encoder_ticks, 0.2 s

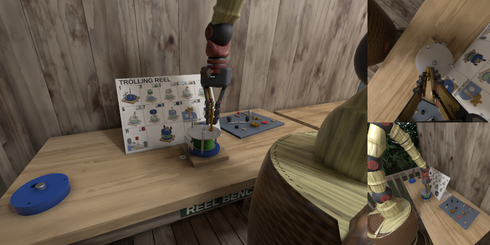R joints 2 8 18 126 4 28 59, 429 -3 136, -1 3 -100, 90 43 1, 8. Torso joints 269. Camera 9 408 361, 77 -52 -38, -56 -83 -1
2071,2142,2255,3481,2097,2367,2714,8,269

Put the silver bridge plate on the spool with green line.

2072,2145,2258,3480,2100,2362,2710,0,269
